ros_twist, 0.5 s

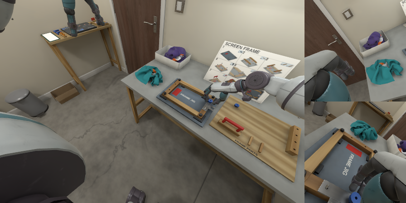R 754 -103 67, 1 0 -100, 30 95 1, 26, tips 21 35 153, 34 81 154, 9 82 155. L 541 517 446, 0 0 -100, -100 0 0, 119, tips 21 13 152, 30 -130 154, 6 -130 154. Base. Camera 197 34 601, 55 29 -78, 46 -89 0

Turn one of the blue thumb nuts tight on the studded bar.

right_twist: {linear: {x: 0.003, y: -0.002, z: 0.000}, angular: {x: 0.00, y: 0.00, z: 1.56}}
right_gripper: {position: 0.026}
right_thumb: {thumb_x: 0.000, thumb_y: 0.000, thumb_z: 0.000}
right_index: {index_x: 0.000, index_y: 0.000, index_z: 0.000}
right_middle: {middle_x: 0.000, middle_y: 0.000, middle_z: 0.000}
left_twist: {linear: {x: 0.000, y: 0.000, z: 0.000}, angular: {x: 0.00, y: 0.00, z: 0.00}}
left_gripper: {position: 0.119}
left_thumb: {thumb_x: 0.000, thumb_y: 0.000, thumb_z: 0.000}
left_index: {index_x: 0.000, index_y: 0.000, index_z: 0.000}
left_middle: {middle_x: 0.000, middle_y: 0.000, middle_z: 0.000}
cmd_vel: {linear: {x: 0.000, y: 0.000}, angular: {z: 0.000}}
